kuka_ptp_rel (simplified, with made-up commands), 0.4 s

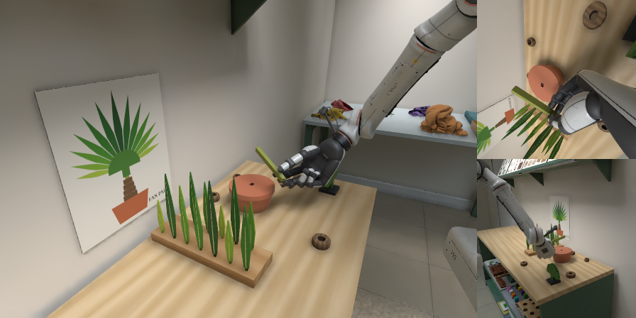R joints 55 35 112 52 68 -4, 562 -271 941, 69 72 -5, 21 -27 -94, 11, tips 22 48 177, 34 80 178, 9 80 178, -14 61 79, -31 59 72. Torso joints 539. Base. Camera 490 480 1315, 24 -88 -40, -96 -26 -1

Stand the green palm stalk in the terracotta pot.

PTP_REL {A1 0.05, A2 1.32, A3 -0.54, A4 0.26, A5 6.38, A6 11.99}
GRIP(0.0)
